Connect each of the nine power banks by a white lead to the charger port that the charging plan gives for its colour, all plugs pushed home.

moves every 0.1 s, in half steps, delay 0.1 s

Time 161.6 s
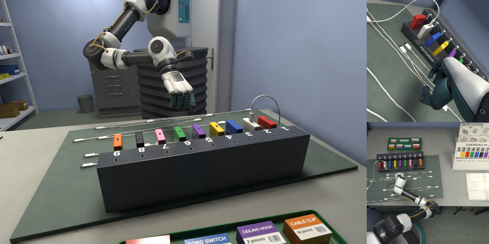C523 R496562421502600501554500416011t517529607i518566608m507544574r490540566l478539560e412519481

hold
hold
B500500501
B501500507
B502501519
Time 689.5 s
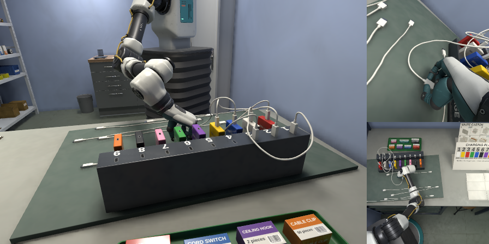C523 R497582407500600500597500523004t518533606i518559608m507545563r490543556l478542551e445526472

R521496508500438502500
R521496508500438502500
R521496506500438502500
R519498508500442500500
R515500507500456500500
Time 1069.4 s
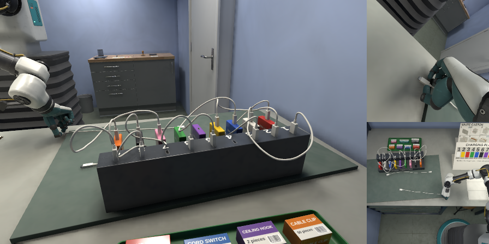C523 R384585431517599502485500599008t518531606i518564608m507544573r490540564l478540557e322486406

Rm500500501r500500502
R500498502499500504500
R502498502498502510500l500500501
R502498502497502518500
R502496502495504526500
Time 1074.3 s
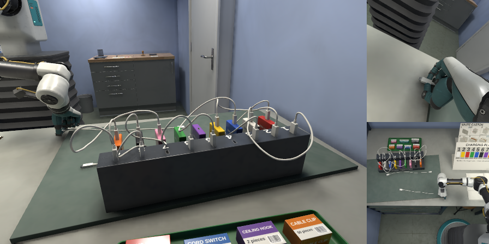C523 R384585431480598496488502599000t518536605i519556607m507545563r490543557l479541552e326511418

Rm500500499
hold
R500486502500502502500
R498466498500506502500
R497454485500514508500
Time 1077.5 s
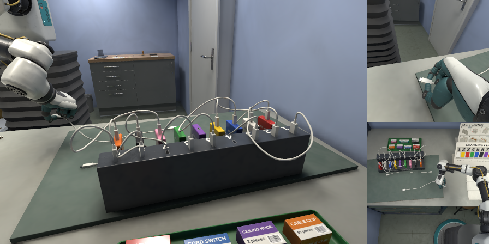C523 R394564417461589523547497588000t516536605i519556607m507545563r490543556l478541551e340488411

B540506488
B544507486
B547507486
B549507485
B550507485
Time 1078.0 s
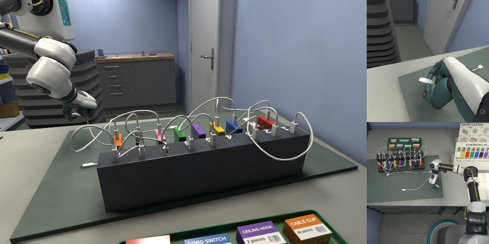C523 R412564419463589525551497586000t516536605i519556607m507545563r490543556l478541551e358488415

B552508484
B553508484
B553508484
B554507484
B554507483
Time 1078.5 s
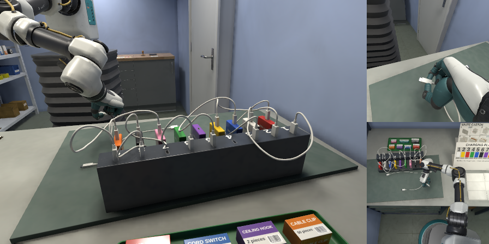C523 R433564421464589528557497582000t516536605i519556607m507545563r490543556l478541551e379488420

Rt506522485 B552507484
B551508485
B549507485
B548507485
B545506486
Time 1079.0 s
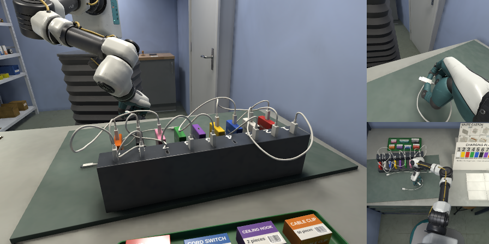C523 R454564421466589530561497579000t519537605i519556607m507545563r490543556l478541551e400488423

B541506488
R498496502t502522487 B537506489
B533505490
B529504491
B525504492
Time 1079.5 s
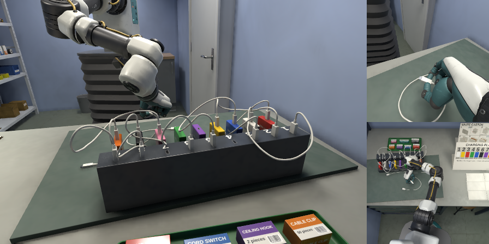C523 R470564420467589531565497576000t518537605i519557608m507545563r490543556l478541551e414488425

B520503494
B516502496
B511502497
hold
hold
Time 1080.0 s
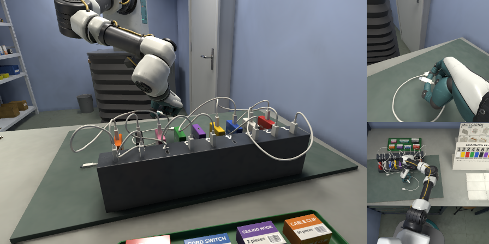C523 R476565419468589532566497575000t518537605i519557608m507545563r490543556l478541551e420488425

hold
hold
hold
hold
R507490495497508507500
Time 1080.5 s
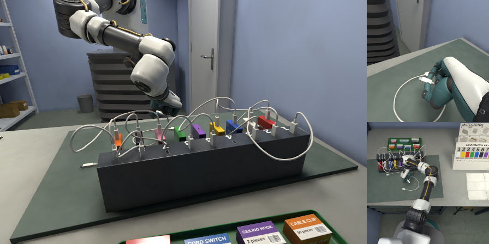C523 R476564419468589532566497575000t518537605i519557608m507545563r490543556l478541551e420488425

R511480484495518517500
R515470472491528527500
R520466469490534531500
R523460466487542534500
R523460464487546536500
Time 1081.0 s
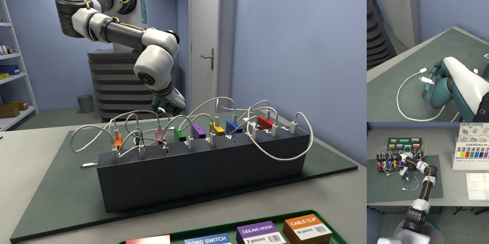C523 R479559413458584534579515559000t518537605i519557608m507545563r490543556l478541551e423487425

R519464465485546538500
R512474470481544537500
R501486474474538540500
R490498478468532541500
R485508481462528540500
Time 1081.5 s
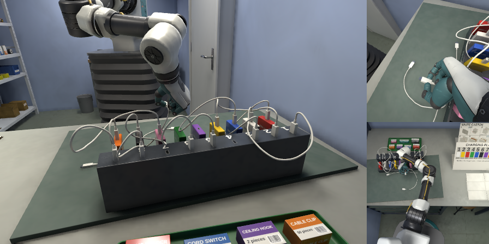C523 R481553404445574539584550522000t518537605i519557608m507545563r490543556l478541551e425488425

R485510481457524537500
R489506482453524532500
R495500481450526525500
R500494480449528521500
R504490480446530514500
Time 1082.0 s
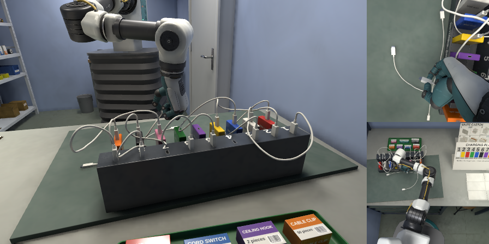C523 R479555398433569526566572480000t518537605i519557608m507545563r490543556l478541551e424492426

R510484481446530508500t503521487i505478483
R514480482445528502500
R517474485446528496500
R521468486447528490500
R525462488448526484500
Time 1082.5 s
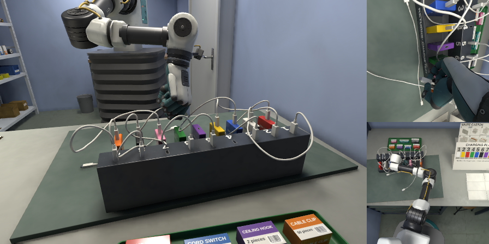C523 R482551392435575509553554434000t518537605i519556608m507545563r490543556l478541551e423496428

R526460491447526478500
R525456486449524476500
R523458476451526477500
R514470446454528483500
R502490423458532494500
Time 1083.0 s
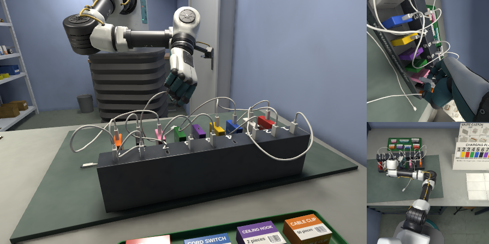C523 R489542386450586487540509409000t518537605i519556608m507545563r490543556l478541551e425505432

R496516432473524505500
R498536459486516512500
R500536480
R501528492497502506500
R500512498
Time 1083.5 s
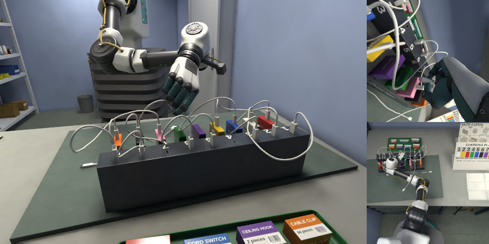C523 R489547373445581481525495403000t518537605i519556608m507545563r490543556l478541551e437518441

hold
hold
hold
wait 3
R498496500
Rt504521488
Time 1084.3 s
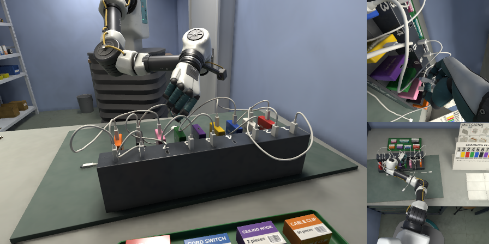C523 R489548373444581481525494403000t518537605i519556608m507545563r490543556l478541551e437518442

R500496502
hold
hold
R491500502497500506500
R485504503495500513500
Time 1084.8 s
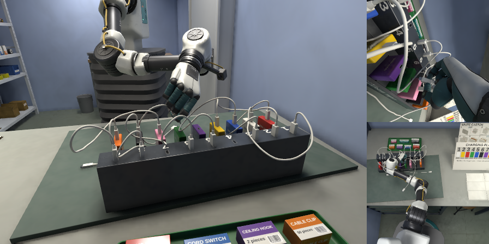C523 R488548373443580480525494403000t518537605i519556608m507545563r490543556l478541551e437518442

R485512505494500519500
R491516506492500519500
R499516506493500517500
R507512507495500515500
R515506507497500514500
